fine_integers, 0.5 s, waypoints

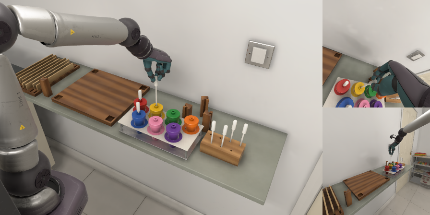R 507 -214 229, 1 0 -100, 82 -57 1, 6, tips 15 37 125, 23 58 126, 7 58 126, -10 41 62, -22 39 57. Base. Camera -289 -422 762, 76 18 -63, 23 -97 -1
50665,-21422,22866,27797,14543,227,578,1516,3720,12467,2344,5830,12589,660,5766,12552,-1032,4081,6225,-2164,3934,5686,0,0,0

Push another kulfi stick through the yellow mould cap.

50675,-21439,16932,27813,14552,195,0,1511,4148,12334,2367,5700,12489,647,5651,12516,-1046,4098,6198,-2135,3929,5684,11,-2,0
